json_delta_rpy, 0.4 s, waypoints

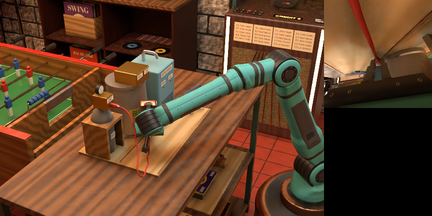R 622 504 42, 44 -58 -69, 80 60 0, 15. Camera -278 1702 1029, 49 -71 -50, -83 -56 -2

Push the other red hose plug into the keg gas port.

{"arm": {"position": {"x": -52.2, "y": -36.3, "z": 119.3}, "rotation": {"roll": 0.2, "pitch": -0.5, "yaw": 28.3}, "grip": 0.00}}
